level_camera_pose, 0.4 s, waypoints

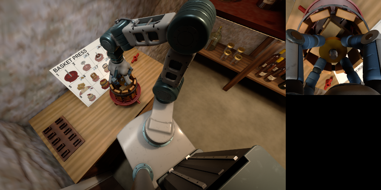R -118 559 399, 0 100 0, -65 0 76, 50, tips 0 -35 155, 33 0 156, 0 34 156, -35 0 156. Base. Camera 738, 0 88 47, 100 0 0
R470640350500600500435500576050t500500500i500500500m500500500r500500500 B500500500

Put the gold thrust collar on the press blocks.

R470642350499600500435500576035t500522491i465499481m497463480r537499480
